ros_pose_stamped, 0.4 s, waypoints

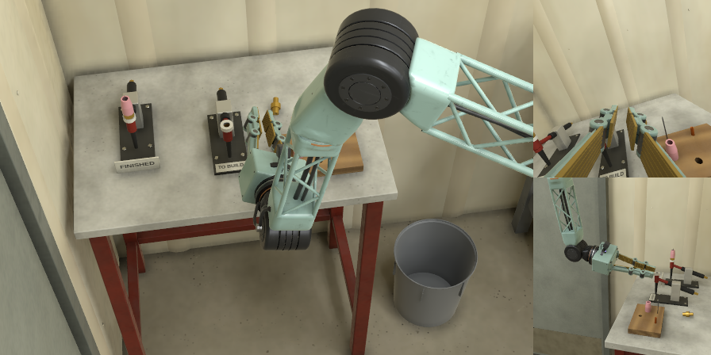R 638 693 169, 98 2 -21, -8 -91 -42, 21. Camera -610 799 1593, 61 -5 -79, -13 -99 -3
pose: {position: {x: 0.6376, y: 0.6932, z: 0.1688}, orientation: {x: -0.761, y: 0.165, z: -0.611, w: 0.142}}
gripper: {position: 0.0209}

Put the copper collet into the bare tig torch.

pose: {position: {x: 0.6758, y: 0.5788, z: 0.1582}, orientation: {x: -0.894, y: 0.089, z: -0.436, w: 0.052}}
